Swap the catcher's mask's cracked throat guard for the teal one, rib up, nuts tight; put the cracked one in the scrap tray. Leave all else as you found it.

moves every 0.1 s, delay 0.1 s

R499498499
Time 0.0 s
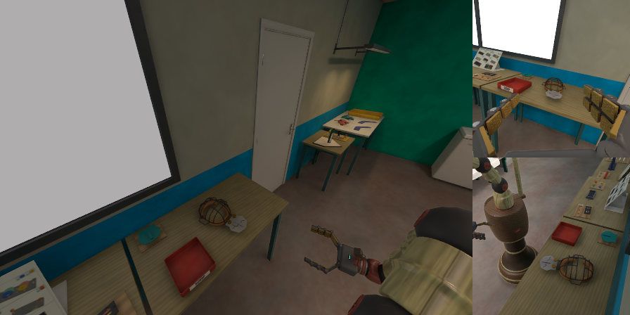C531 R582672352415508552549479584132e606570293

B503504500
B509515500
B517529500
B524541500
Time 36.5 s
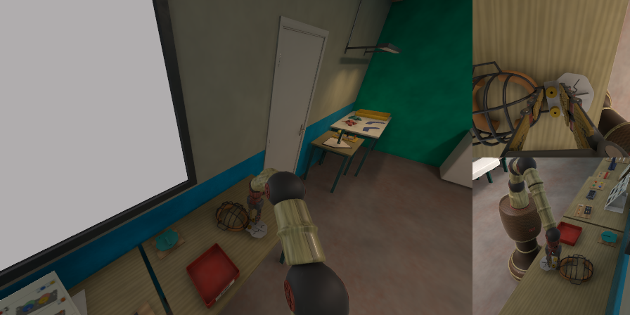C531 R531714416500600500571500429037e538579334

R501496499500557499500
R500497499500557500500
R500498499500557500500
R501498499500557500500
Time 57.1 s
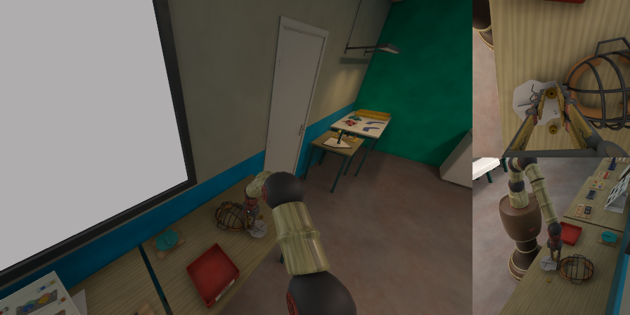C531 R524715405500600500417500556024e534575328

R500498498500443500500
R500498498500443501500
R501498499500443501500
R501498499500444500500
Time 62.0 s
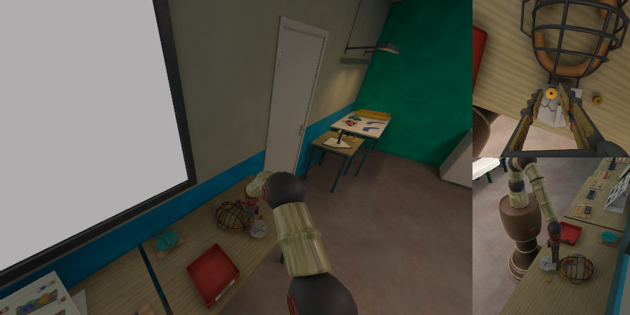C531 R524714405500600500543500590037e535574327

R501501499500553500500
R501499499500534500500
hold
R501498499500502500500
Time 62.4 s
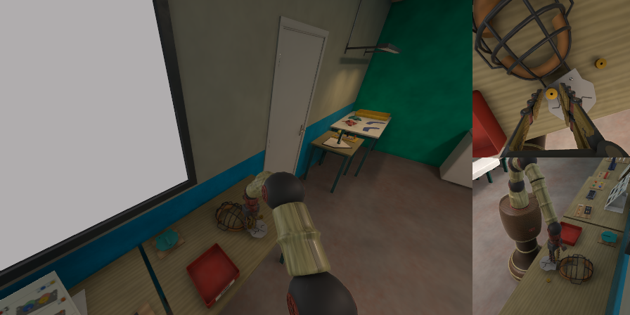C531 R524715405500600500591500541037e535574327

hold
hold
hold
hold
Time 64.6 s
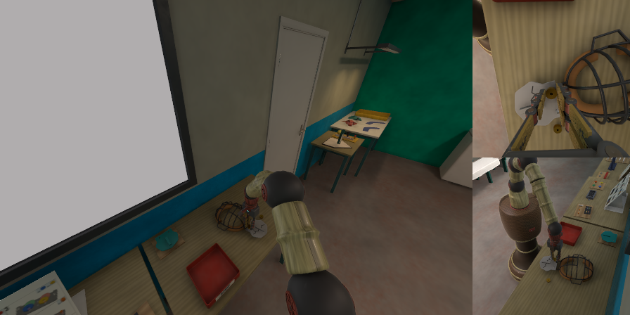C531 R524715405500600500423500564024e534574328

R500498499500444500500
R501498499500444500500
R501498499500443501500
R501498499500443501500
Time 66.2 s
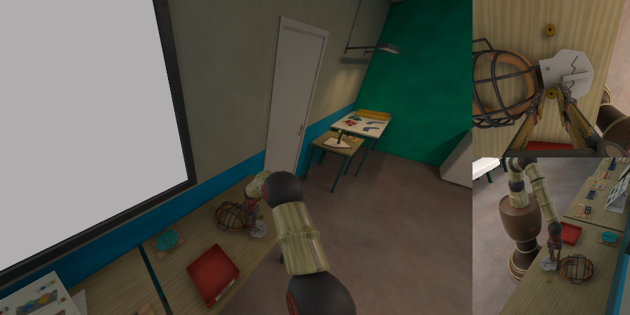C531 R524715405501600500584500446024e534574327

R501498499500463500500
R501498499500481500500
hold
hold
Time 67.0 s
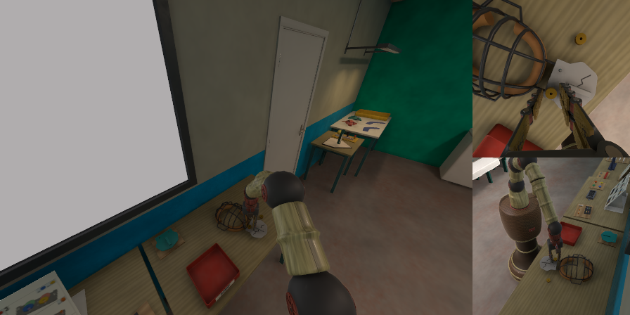C531 R524715405501600500599500488037e534574327

R500497499500545500500
R500496499500556500500
R501496499500557500500
R501496499500557500500
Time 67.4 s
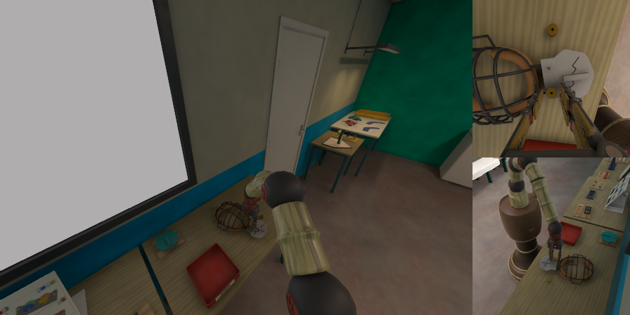C531 R524714405501600500574500433037e534574327

R501496499500557500500
R500497500500557500500
R500498500500557500500
R501499499500557500500
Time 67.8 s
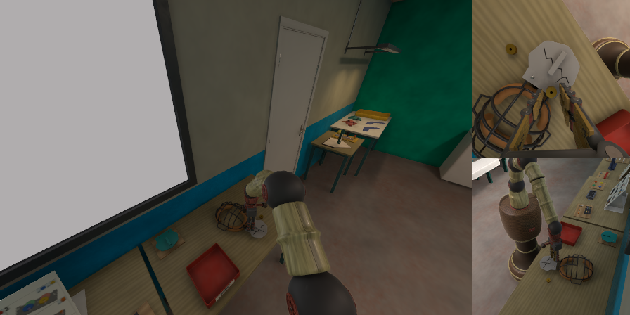C531 R524713405500600500501500400037e534573327

R501498499500557499500
R501498499500557499500
R500498499500557500500
R501499498500558500500
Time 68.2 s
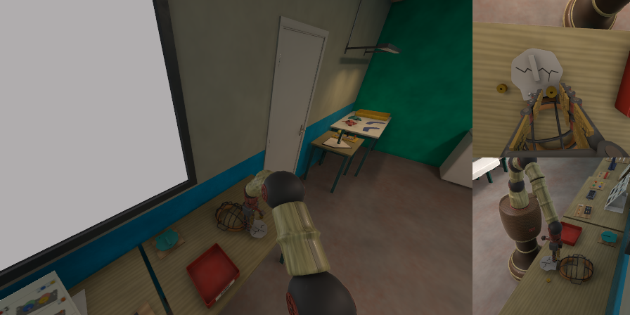C531 R524713405501600500428500431037e534574327

R501499499500558500500
R501498499500557500500
R500498499500557500500
R500498499500557500500
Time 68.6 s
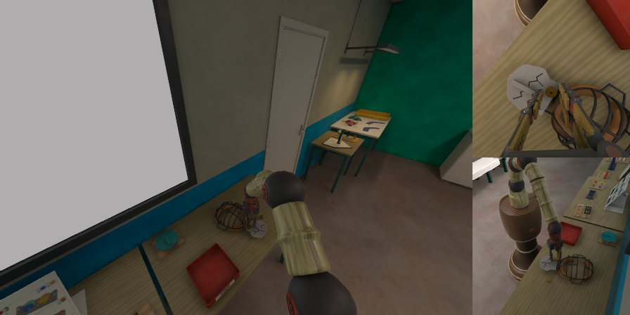C531 R524713405500600499400500506037e535574327

R501499499500557500500
R501499499500557500500
R501498499500557500500
R500498499500557500500
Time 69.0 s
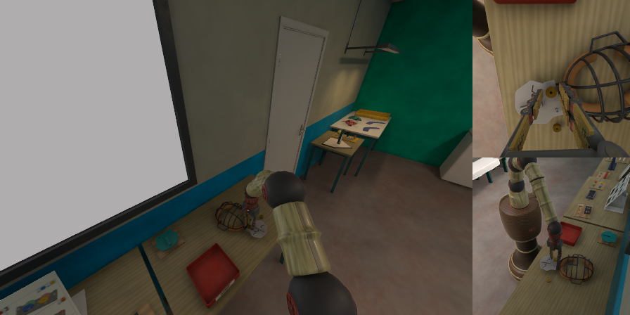C531 R524713405499600500437500578037e535574327

R501498499500557499500
R501500499500557499500
R500500499500557500500
R500501499500557500500
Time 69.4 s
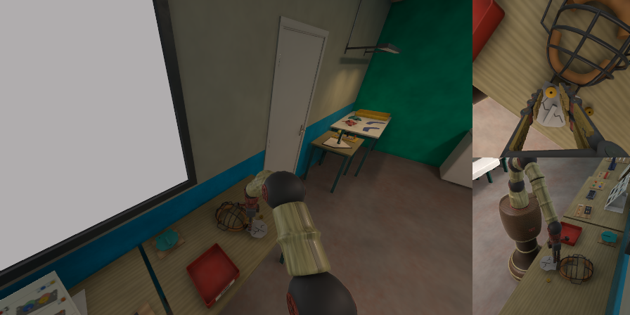C531 R524714405500600500514500599037e535574327

R501500499500557500485
R501500499501557500500
R501500499501553500500
R500500499500534500500
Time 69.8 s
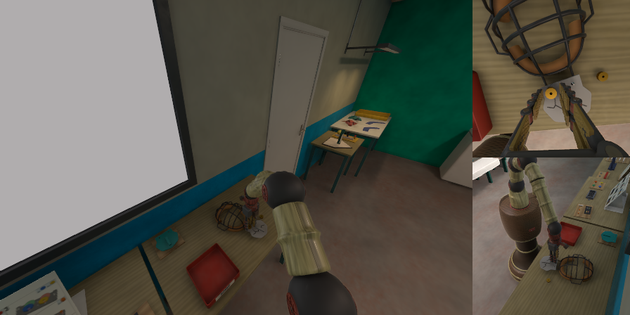C531 R524714405500600501582500558037e535574327

hold
R500498499500502500500
R501498499
hold
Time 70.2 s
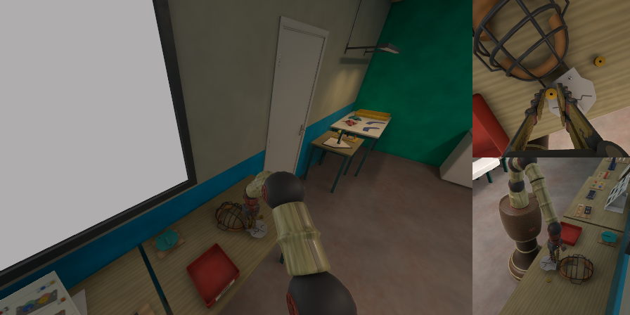C531 R524715405500600500592500540025e535574327

hold
R501498499500500500496
hold
R502498499
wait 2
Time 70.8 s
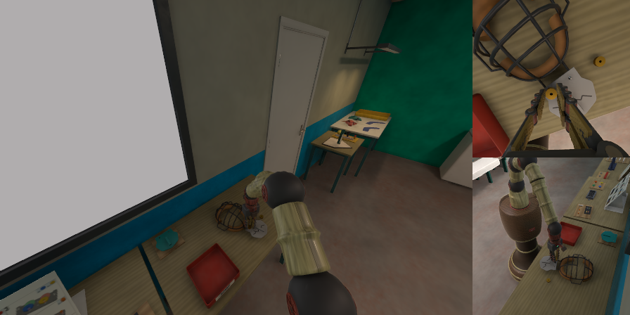C531 R524715405500600500592500540025e535574327

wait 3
R501498499500478500500
R501498499500455500500
R501498499500444500500
R501498499500444500500
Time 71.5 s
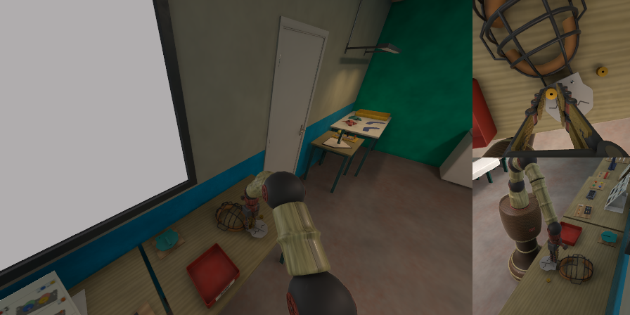C531 R524715405500600500575500566025e535574327

R501498499500443500500
R501498499500443500500
R500498499500443500500
R500498499500444501500
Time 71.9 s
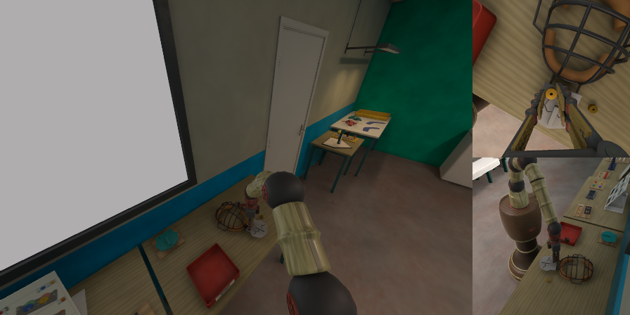C531 R524715405500600500504500600025e535574327

R500498499500444501500
R501498500500443500500
R501498500500443500500
R500498499500443500500
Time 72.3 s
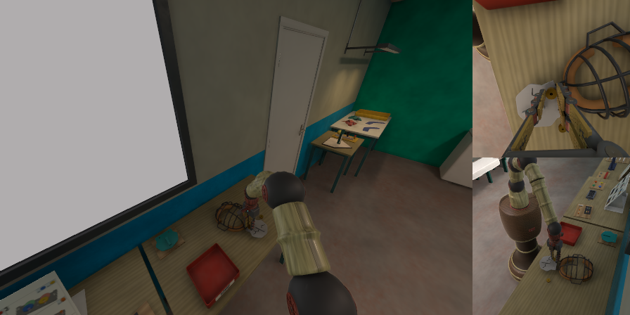C531 R524715405500600500430500571025e535574327

R500498499500443500500
R500498499500443500500
R500498499500444501500
R500498499500444501500
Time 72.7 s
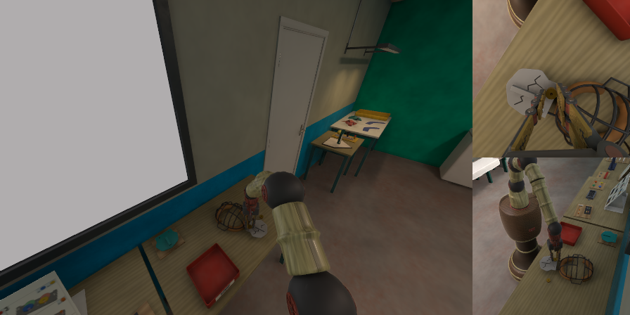C531 R524715405500600500400500498025e534574327

R501498499500443500500
R500498499500443500500
R500498499500443501500
R500498499500443501500
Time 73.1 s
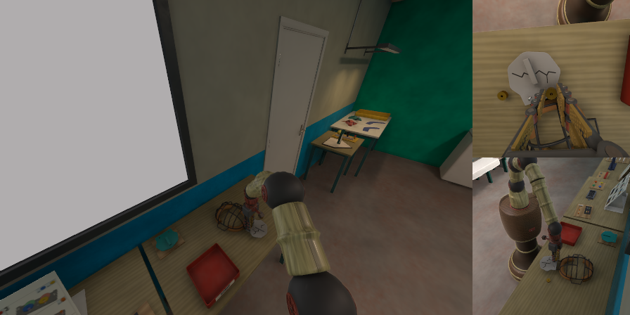C531 R524715405501600500433500426025e534574327

R501498499500444500500
R501498499500444500500
R501498499500443500500
R501498499500443500500
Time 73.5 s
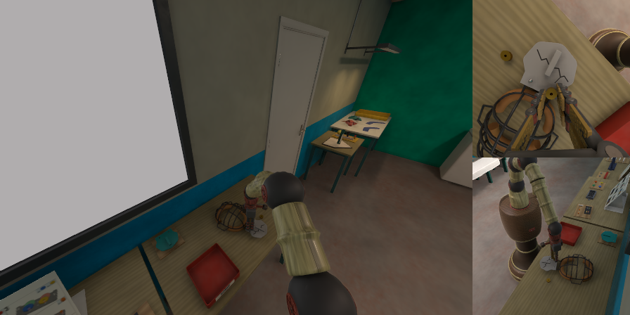C531 R524715405501600500508500400025e534574327

R501498499500443500500
R501498498500443500500
R501498498500443500500
R501498498500447500512
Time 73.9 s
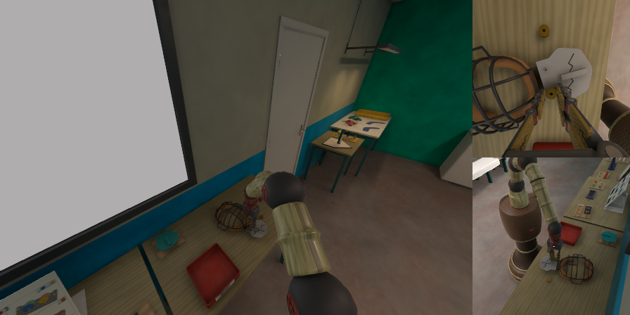C531 R524715405501600501578500438025e535574327

R501498499500464500500
R501498499500482500500
R501498499500494500500
hold
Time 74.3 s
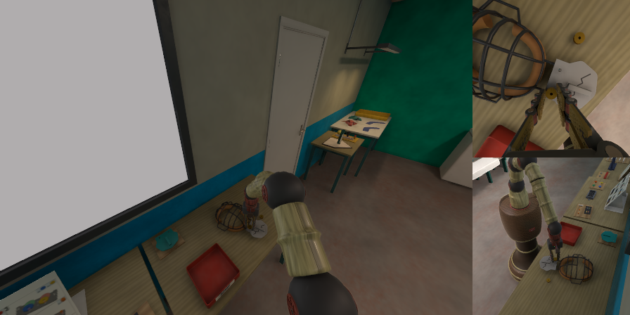C531 R524714405500600501599500487025e535574327

Re498501510
hold
hold
hold
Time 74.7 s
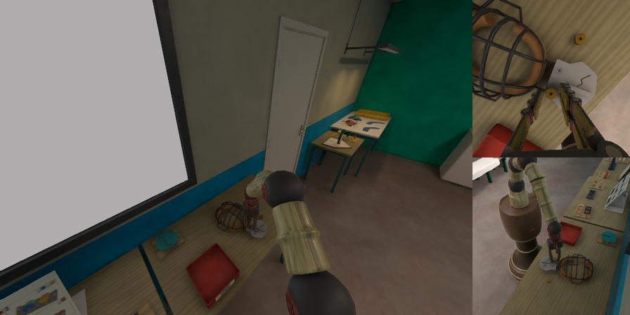C531 R524714405500600501599500488037e534573328

hold
R500497499500522500500
R500497499500544500500
R500496499500554500500
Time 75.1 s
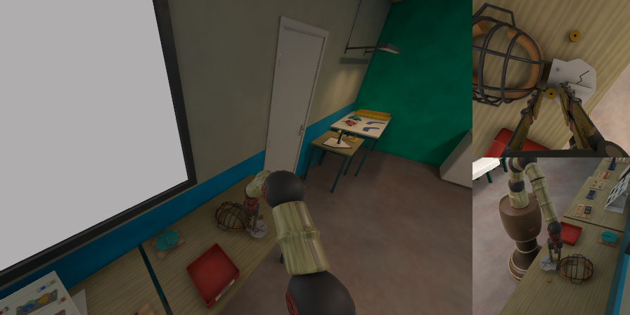C531 R524714405500600500595500468037e534573327

R501496499500555500500
R501496499500555500500
R501497499500555500500
R501497499500555500500
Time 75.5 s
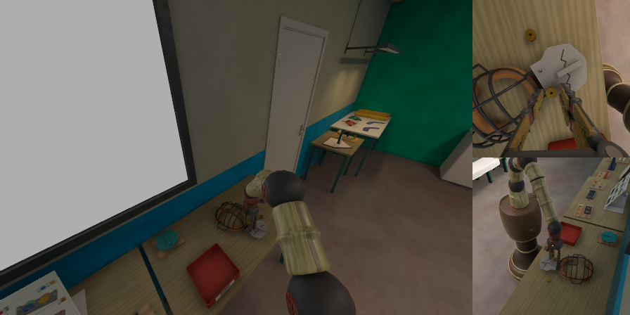C531 R524713405500600500544500410037e534573327

R501498499500555500500
R500498499500555500500
R500498499500556500500
R500498499500556500500
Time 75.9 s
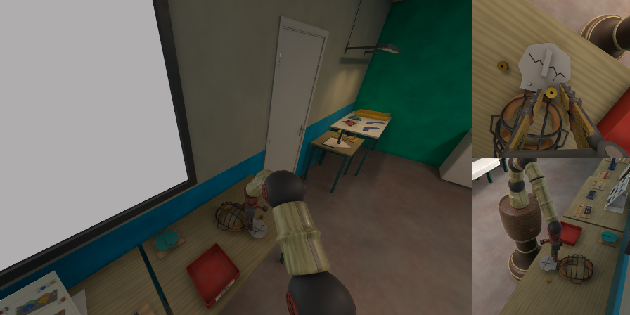C531 R524713405500600500467500406037e534573327

R501499499500555500500
R501499499500555500500
R501500500500555500500
R501500500500555500500
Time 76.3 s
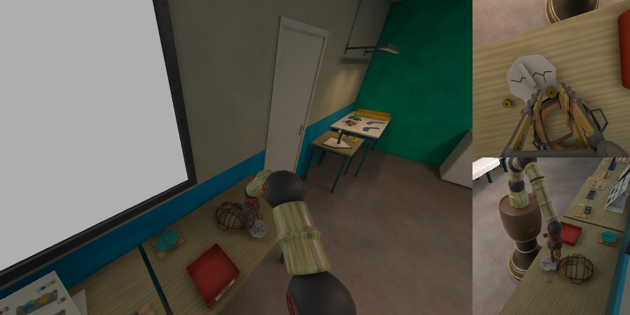C531 R524713405500600500409500458037e535573327

R501501499500555500484
R501501499500555500500
R500500499500552500500
R500499499500533500500
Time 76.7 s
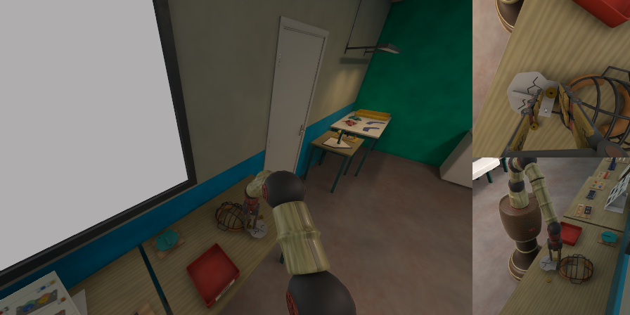C531 R524714405500600500406500535034e535574328

R500499499500513500500
hold
hold
R501499499500499500495
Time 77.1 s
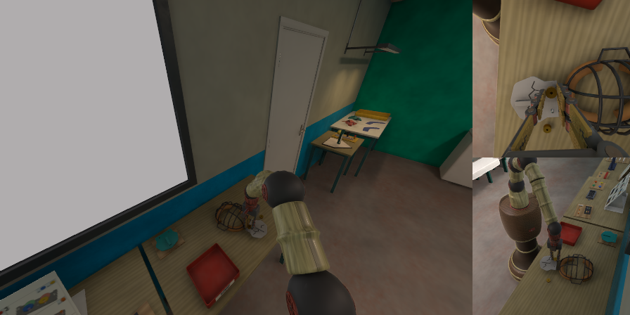C531 R524714405500600500415500553025e535574328

hold
R501499499500500500500
hold
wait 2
R501498499500483500500
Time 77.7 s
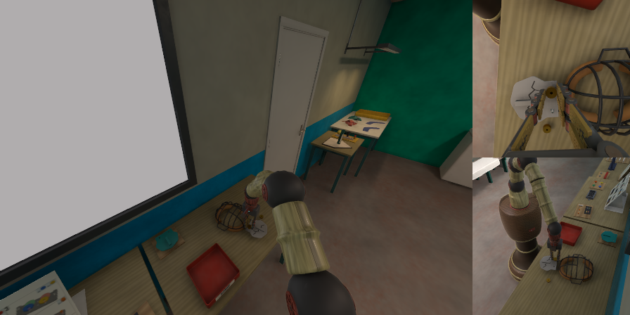C531 R524714405500600500415500553025e535574328

R501498499500465500500
R501498499500457500500
R501497498500456500500
R501496498500456500500
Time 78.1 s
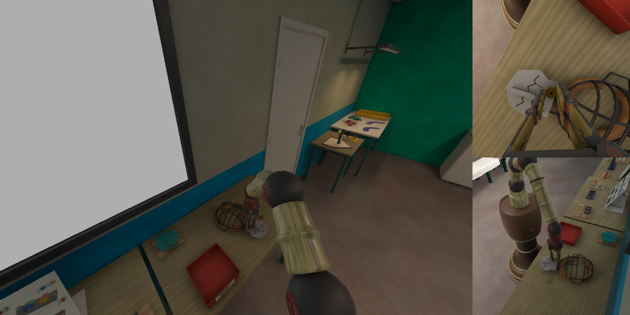C531 R524714405500600500400500508025e535574328

R500495499500459500500
R500496499500474500500
hold
hold
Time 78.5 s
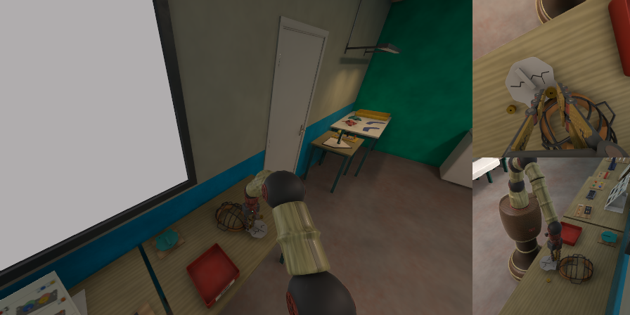C531 R524713405500600499407500462025e535573327

hold
hold
R501492499
R501487499
R501488499
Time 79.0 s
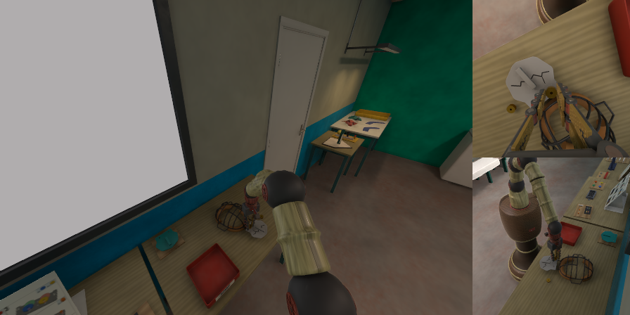C531 R524712405500600500407500462025e535573327

hold
hold
hold
hold
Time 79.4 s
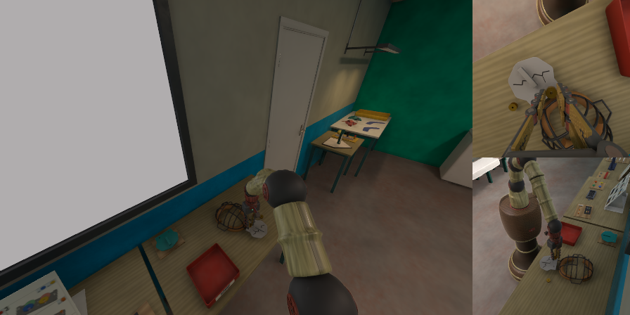C531 R524710405500600499407500463025e535572326

hold
R498494492500497500500
R496490483500493500500
R491490469500487500500
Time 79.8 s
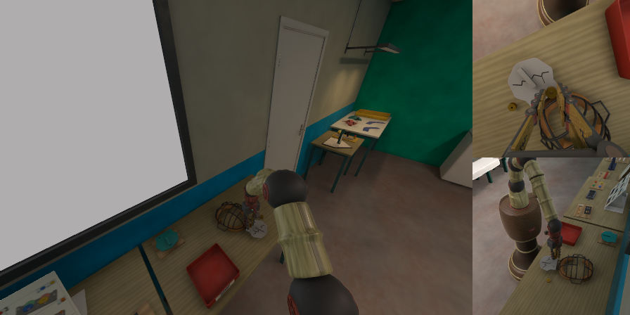C531 R523709403500600499408500460025e535571325

R488495459500482500500
R487505456500478500500
R488514461499477500500
R493524475499481500500
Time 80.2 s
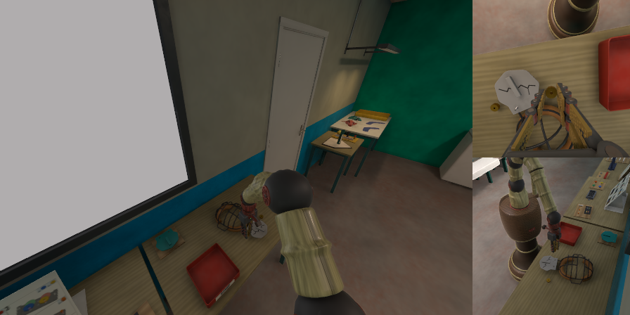C531 R518710388501600500422501437025e533565317

R497529489499486501500
R501529496499490501500
R502522499500493501500
R501515498
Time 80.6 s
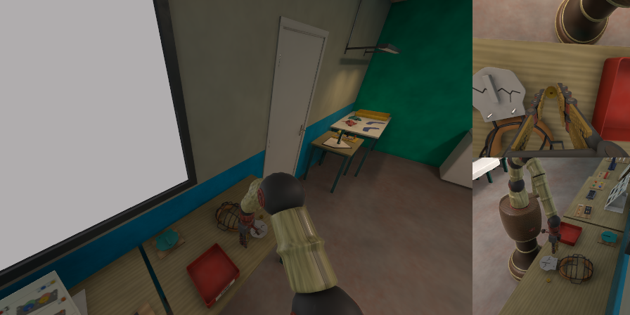C531 R517722382500600499436499423025e531569319

R501509498501499500500
R501505498
hold
hold
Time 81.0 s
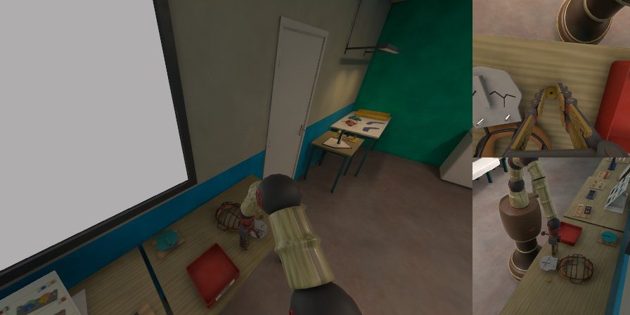C531 R517726382500600499438500422025e530572322

R501498500
hold
hold
R501499499
hold
R501500499
hold
hold
R501498499
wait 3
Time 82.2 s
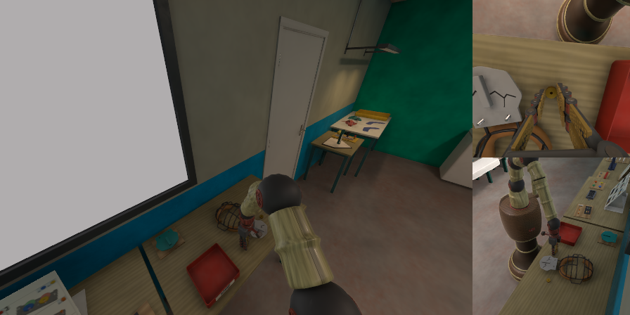C531 R517726382500600499438500422025e530572321

R501499499500500500512
hold
hold
hold
R501498500
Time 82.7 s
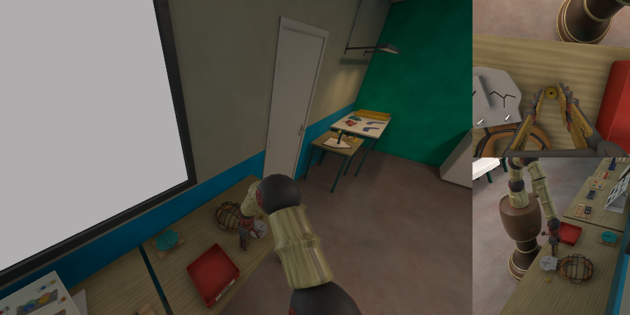C531 R517726382500600499438500422033e530572322

hold
hold
hold
R500488499
R501477499500499500493
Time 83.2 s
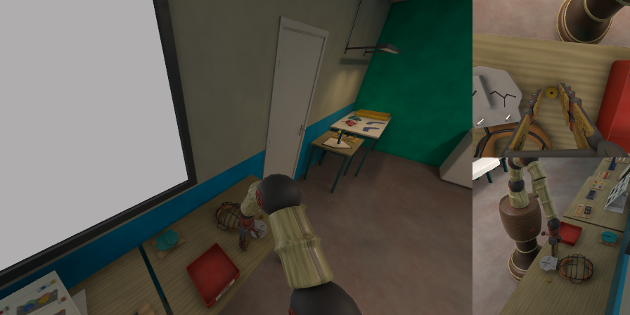C531 R517726382500600499438500422037e530572322

R502463501501496500500
R507458503500493500500
R519465516500493500500
R531481527499494500500
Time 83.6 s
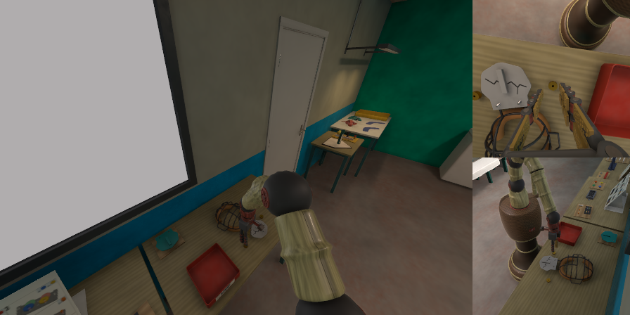C531 R519711384500600500443501418035e532565315

R536496532499496500500
R534502530500497500500
R529502524501498500500
R524500519501498500500
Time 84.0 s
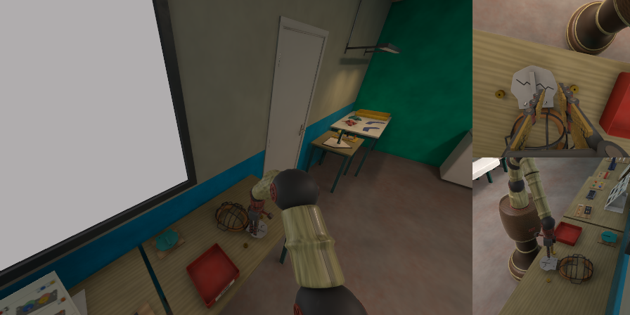C531 R532710396500600499448499415030e538567320

R519499514
R515500511
R508500507
hold
